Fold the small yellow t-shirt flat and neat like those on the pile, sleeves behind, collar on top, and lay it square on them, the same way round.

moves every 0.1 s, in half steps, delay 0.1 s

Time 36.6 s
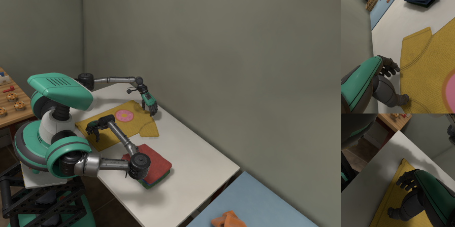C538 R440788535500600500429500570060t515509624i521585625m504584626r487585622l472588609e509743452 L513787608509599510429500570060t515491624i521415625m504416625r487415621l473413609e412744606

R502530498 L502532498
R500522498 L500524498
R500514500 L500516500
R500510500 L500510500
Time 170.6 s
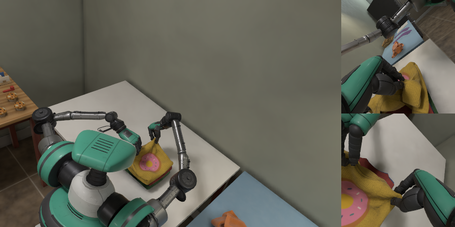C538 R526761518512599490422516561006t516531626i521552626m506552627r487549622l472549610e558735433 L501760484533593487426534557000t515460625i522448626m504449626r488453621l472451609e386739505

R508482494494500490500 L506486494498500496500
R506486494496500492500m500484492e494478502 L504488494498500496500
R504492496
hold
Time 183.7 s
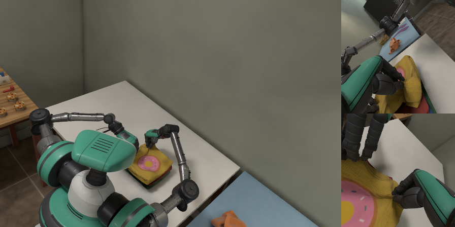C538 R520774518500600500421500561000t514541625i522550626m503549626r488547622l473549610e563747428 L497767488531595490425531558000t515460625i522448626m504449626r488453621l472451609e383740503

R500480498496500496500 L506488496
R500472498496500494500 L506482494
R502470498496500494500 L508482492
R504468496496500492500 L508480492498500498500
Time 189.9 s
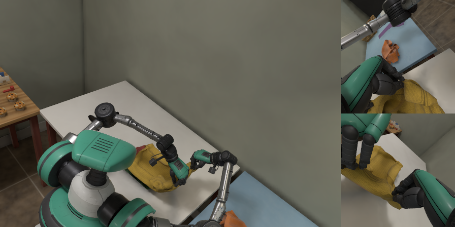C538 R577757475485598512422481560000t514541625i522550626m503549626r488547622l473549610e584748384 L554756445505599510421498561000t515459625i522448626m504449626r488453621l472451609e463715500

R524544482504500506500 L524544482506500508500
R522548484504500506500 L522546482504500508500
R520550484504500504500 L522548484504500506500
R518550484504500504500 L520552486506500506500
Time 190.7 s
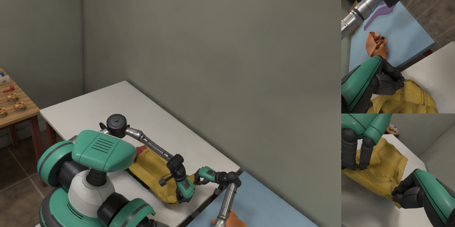C538 R586778468476595519424470558000t514541625i522550626m503549626r488547622l473549610e583757375 L563778438494598518422484561000t515459625i522448626m504449626r488453621l472451609e477723491

R506538494502500504500 L506540494504500504500e514532490
R504534496502500504500 L504536496
R502528496502500502500 L504528496502500502500e508522494
R500518498502500502500 L502518498e506518496
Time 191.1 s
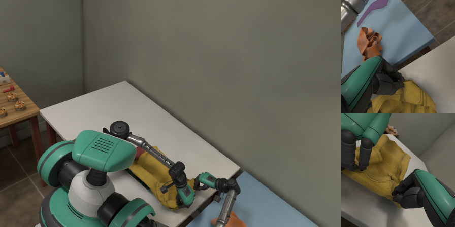C538 R588787466474594520425467558000t514541625i522550626m503549626r488547622l473549610e582759373 L565787437491597521423480560000t515459625i522448626m504449626r488453621l472451609e481730489

L500506500
hold
hold
hold
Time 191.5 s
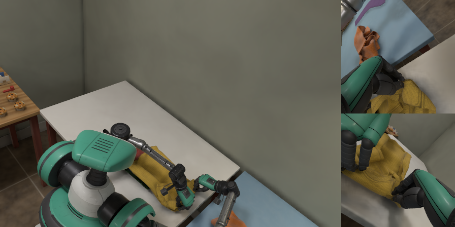C538 R588789466473594521426466557000t514541625i522550626m503549626r488547622l473549610e582760373 L565789436490597521423479560000t515459625i522448626m504449626r488453621l472451609e481733488

hold
R498500502 L496500502
R494502504 L494502504
R490506506 L492506506
R490508508 L490508508
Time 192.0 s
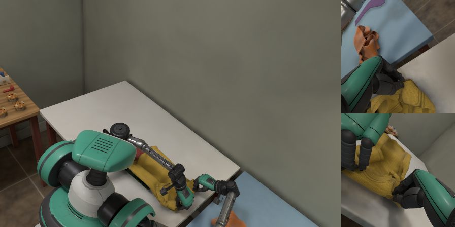C538 R587790467473594521426466557000t514541625i522550626m503549626r488547622l473549610e582760373 L564790437490597521423479560000t515459625i522448626m504449626r488453621l472451609e481733489

R490508508 L490508508
R488508506 L490508506e492516510
R490506504 L490506506e494522508
R492506504 L492506504e496520506
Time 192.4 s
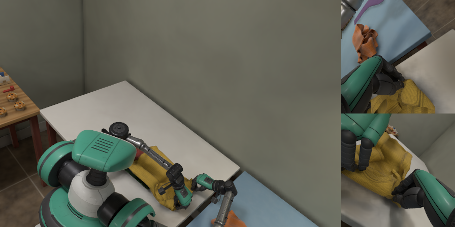C538 R585791468473594521426466557000t514541625i522550626m503549626r488547622l473549610e582761374 L562791438491597521423480560000t515459625i522448626m504449626r488453621l472451609e479735491

L494502502e498510504
hold
L500498502
hold
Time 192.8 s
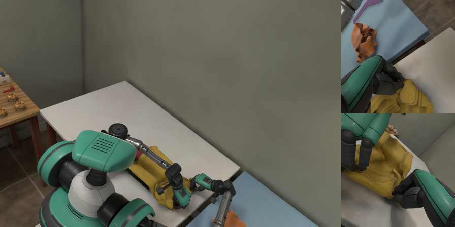C538 R584792469473594521426466557000t514541625i522550626m503549626r488547622l473549610e582762374 L561792439490597521423479560000t515459625i522448626m504449626r488453621l472451609e478737492

hold
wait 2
R502500500t507541476 L502500498t506459476i496526487r500499500
Rt505527486i498488494m501497496r499508501l498507501 Lt504473486i498514494m500502497r499492502l498493502
R502498498t502497498i499511500m500519501r499520501l497521502 L502500498t501503498i499491500m500484501r499479502l498478502
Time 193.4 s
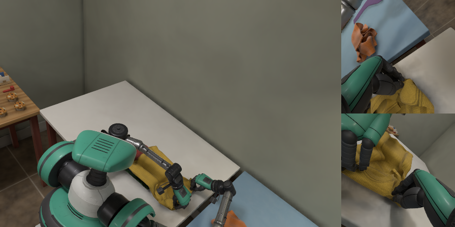C538 R585792469473594521426466557000t514541625i522550626m503549626r488547622l473550610e582762374 L561792439490597521423479560000t515459625i522448626m504449625r488452621l472450609e478737492

R504498496t501473500i500529501m501526500r499529500l499528500 L504498496t500525500i500476500m500473501r499469501l499472500
Rt502468501i499525500m501527500r501521499 Lt500531500i498476499m500477500r501479499l502480499
R502496498i499520499m501515499r501510499 L502496498t499524500i499480498m500485499r501491498l501490499
R502494498t500491500i499507499r501507499l502507499 L502494498t500509500i499492499r501495499l502493499
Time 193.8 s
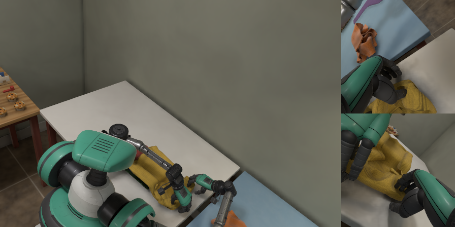C538 R585792468473594521426466557045t515517625i522576626m504577626r487576622l471578610e582762373 L562792439490597521423479560043t515483624i521425626m504424626r487423622l471423610e479737491

Rt500499500r500505500 L502494498
R500494500 L500494498l501497499
R500490500 L498490500498498498500t500499500
R498484500498500498500 L496484502496500496500
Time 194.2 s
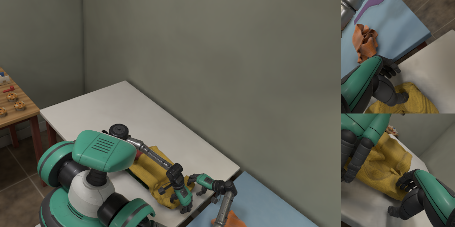C538 R586791468473594521426466558052t515513625i521581625m504580626r488581622l473583610e582761373 L562791438491597521423480560053t515487625i521420625m504419625r488420622l473417609e479737491

R496476502498500496500 L494476504496500494500
R494468504 L494470504494500492500
R492462506498500498500 L492464506494500492500
R490460506496500496500 L490462506494500492500
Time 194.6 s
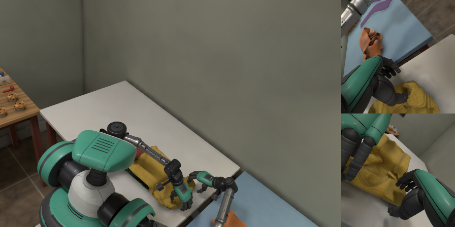C538 R585785469475595520425468558052t515513625i521581625m504580626r488581622l473583609e582760374 L562785439495598517422486561052t515487624i521420625m504419625r488420622l473417609e477736494

R490460508496500494500 L488458508494500490500
R488460512494500492500 L484458510494500490500
R482458516494500490500e504476520 L480458512492500490500e468488524
R480456520494500490500e504474524 L476458514492500490500
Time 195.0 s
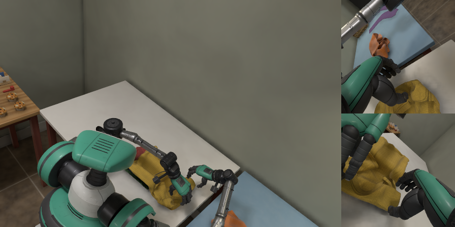C538 R583777471479597516424474559052t515513625i521581625m504580626r488581622l473583609e583757376 L559777440502599512421494561052t515487624i521420625m504419625r488420622l473417609e472735498

R478454522494500490500 L474454516492500492500
R476456524492500490500 L470456516494500492500
R474454526494500492500 L468456518494500492500
R474454528494500492500 L466458518494500492500
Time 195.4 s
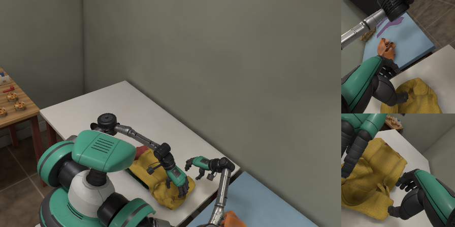C538 R578768476486598511422483560052t515513625i521581625m504580626r488581622l473583609e584752383 L554767444509599507421503561052t515487624i521420625m504419625r488420622l473417609e464733504

R474456526494500492500 L468458518494500492500
R474460526496500492500 L468460518494500494500
R476462524496500494500 L470462516496500494500
R478464524496500494500 L472464514496500494500
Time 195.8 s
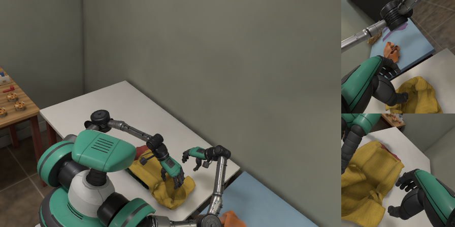C538 R573759481492599507421489561052t515513625i521581625m504580626r488581622l473583609e583748391 L547759448515599502421510561052t515487624i521420625m504419625r488420622l473417609e455733509

R480470520496500494500 L476470514496500496500
R488482512 L486484508
L496494502
hold
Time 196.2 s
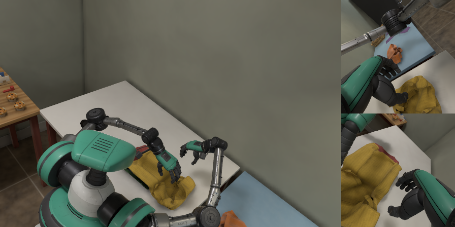C538 R570754485495600504421493561052t515513625i521581625m504580626r488581622l473583609e582744397 L543754450517598500422514561052t515487624i521420625m504419625r488420622l473417609e449733511

R500500498
Rt500504500i500497500m500497500r500497500l500499500 L498500500t500497500i500503500m500503500r500503500l500503500
R490498506t500506500i500495500m500495500r500495500l500496500 L490500506t500495500i500505500m500505500r500505500l500505500
R482500512i500495500m500495500r500495500 L482500514t500495500i500505500m500505500r500505500l500505500e478496506
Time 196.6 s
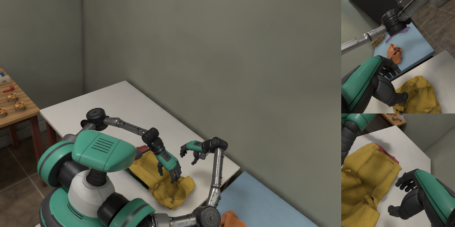C538 R570754485494600504421493561049t516515625i521579625m505578626r488579622l473582610e582744397 L543754450517599500422514561049t515485624i521421625m504421625r488421622l473419609e449733511

R476500518498500498500t499501500i500498500m499499500r500495500l500496500 L474500520502500502500t500496500i500505500m500505500r500504500l500504500
R472500520t500510498i500495499m500497499l500496500 L470500520t500496500i500502500m500501500l500503500
R470502522498500498500t500502500i500497500m500498500l500499500 L468502522t501484497i500508499m500504499
R468504524t500507499i500496500m500497500l500498500e494492520 L466504526502500502500t500499500i500501500m500501500
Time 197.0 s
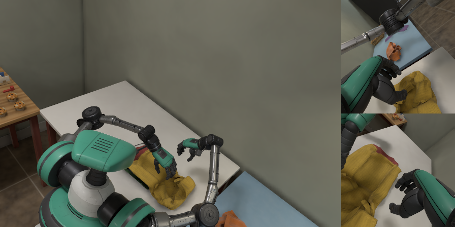C538 R565754489495600503421494561036t515523624i521573625m504574625r488574622l473577609e581743401 L538754455516599501422513561038t516479624i521427625m504426625r488426622l473424609e444733513

R466504526500500496500t501515497i500491499m500494499 L464504528502500504500
R464504528500500496500t500498500i500501500m499500500 L462504528t499507501
R462504528498500498500m500502500 L460504530502500502500
R460506530498500498500t499490502 L458508532502500504500
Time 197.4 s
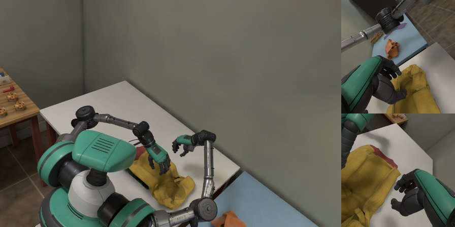C538 R558755495497600502421497561028t516527623i521570625m504571625r488573622l473575609e579742406 L530755461515599502421511561036t515479624i521428625m504427625r488426622l473424609e436735515

R458508530498500496500 L456508532502500504500e450502502
R458508530 L456508532502500504500
R460508530500500498500 L456508532
R460510530 L456512532502500502500
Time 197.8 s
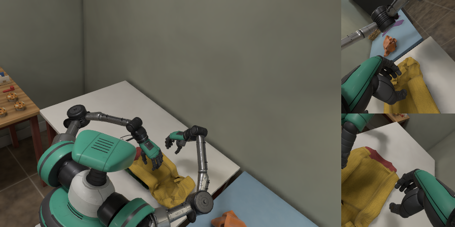C538 R549757502499600500421499561037t515521625i521573625m504573625r488573622l473575609e576742412 L521757468513599503421508561037t515479624i521428625m504427625r488426622l473424609e425736516

R460512530500500498500 L456512532502500502500
R460514530 L458514532
R460516528 L458516532
R462518528 L460520530
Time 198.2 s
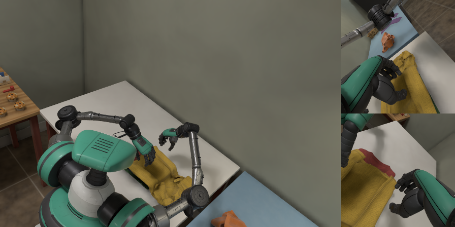C538 R541760509500600500421500561037t515521625i521573625m504573625r488573622l473575609e572742419 L512760476512599504421507561037t515479624i521428625m504427625r488426622l473424609e413739515

R466520526 L462520528
R468520524 L464520526e454502486
R470518522e484500516 L466518524e458498486
R472518520e486498514 L470518522
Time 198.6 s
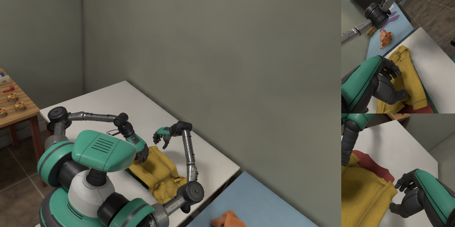C538 R534764514500600500421500561037t515521625i521573625m504573625r488573622l473575609e567743424 L504764482512599504421507561037t515479624i521428625m504427625r488426622l473424609e402741512

R474514518 L474516518
R480514514 L478514514
R488508508 L486508510
L496502504
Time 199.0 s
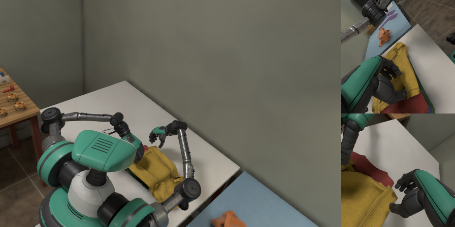C538 R529767518500600500421500561037t515521625i521573625m504573625r488573622l473575609e564743427 L499767486512599504421508561037t515479624i521428625m504427625r488426622l473424609e395741510

hold
hold
R500504498 L502502498502500502500
R502508496 L502506496
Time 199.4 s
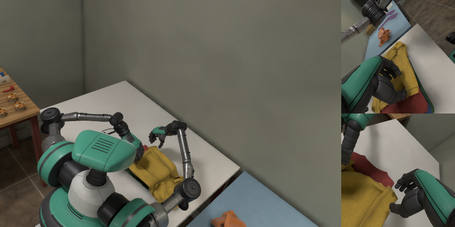C538 R529768518500600500421500561037t515521625i521573625m504573625r488573622l473575609e564743427 L499767486512599504421507561037t515479624i521428625m504427625r488426622l473424609e394741509

R502512494 L504510492502500504500
R502516494 L506514492502500504500
R502518494 L506516492504500504500
R502520496 L504518492504500504500
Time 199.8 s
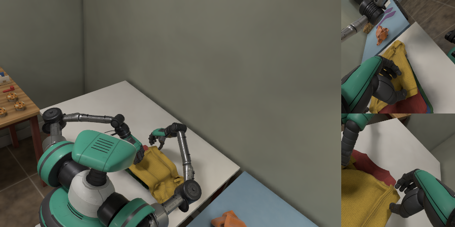C538 R529771517500600500421500561037t515521625i521573625m504573625r488573622l473575609e565745426 L499770485510599506421504561037t515479624i521428625m504427625r488426622l473424609e396742510

R502520496 L502518494504500504500
R502520496 L502520496502500504500
R502518498 L502522496
R500516498 L502522498
